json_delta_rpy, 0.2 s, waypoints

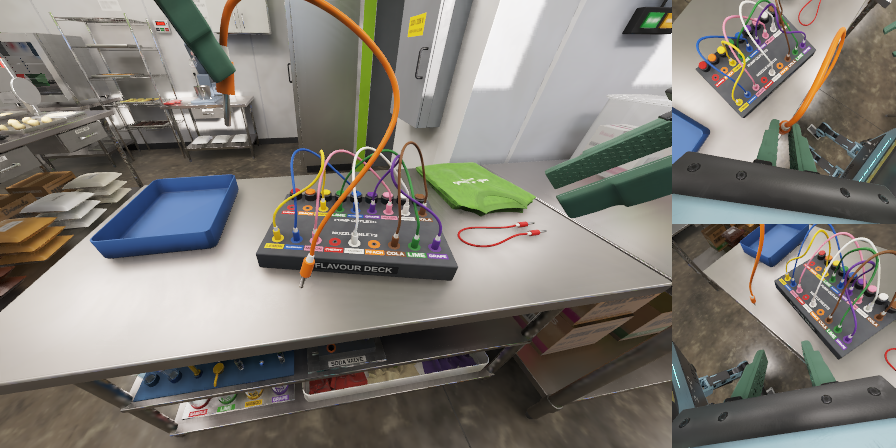R 392 -207 1190, 33 61 -72, 88 -48 0, 46. L 458 107 1277, 22 -37 -90, -87 -49 -1, 14. Base. Head 0 37. Camera 215 0 1282, 80 0 -60, 0 -100 0

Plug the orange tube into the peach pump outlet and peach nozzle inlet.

{"right": {"position": {"x": 0.1, "y": 0.1, "z": 0.2}}, "left": {"position": {"x": 0.5, "y": -3.9, "z": 1.7}, "rotation": {"roll": -0.8, "pitch": -0.3, "yaw": -0.9}, "grip": 0.00}, "head": {"pan": -0.2, "tilt": 0.0}}
